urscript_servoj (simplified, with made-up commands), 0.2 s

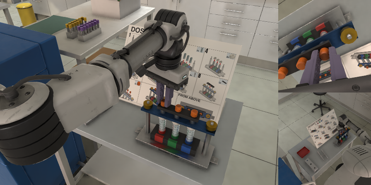R joints 90 97 -87 87 97 -94 11, 632 -406 169, -1 0 -100, 23 97 0, 17. Torso joints 689. Base. Camera 167 -597 579, 68 41 -61, 50 -86 -1
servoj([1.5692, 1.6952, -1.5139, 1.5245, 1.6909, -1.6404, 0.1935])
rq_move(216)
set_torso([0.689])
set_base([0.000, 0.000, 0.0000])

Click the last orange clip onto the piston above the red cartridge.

servoj([1.5678, 1.6836, -1.5218, 1.5248, 1.6806, -1.6321, 0.1936])
rq_move(254)
